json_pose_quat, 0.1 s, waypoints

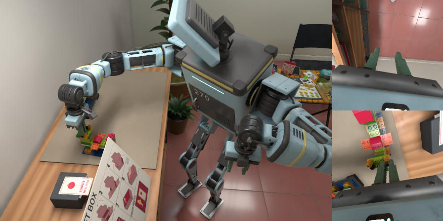R 626 -280 162, 0 0 -100, 83 55 0, 8. L 340 301 203, 0 0 -100, -56 83 0, 40. Base. Camera 885 479 963, -52 -52 -68, -71 70 1
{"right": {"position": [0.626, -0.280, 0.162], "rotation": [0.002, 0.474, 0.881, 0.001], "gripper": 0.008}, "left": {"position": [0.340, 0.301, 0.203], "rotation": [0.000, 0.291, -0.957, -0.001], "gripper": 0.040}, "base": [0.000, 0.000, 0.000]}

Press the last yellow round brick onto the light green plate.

{"right": {"position": [0.626, -0.280, 0.163], "rotation": [0.001, 0.474, 0.881, -0.003], "gripper": 0.017}, "left": {"position": [0.341, 0.302, 0.204], "rotation": [0.000, 0.292, -0.956, 0.001], "gripper": 0.039}}
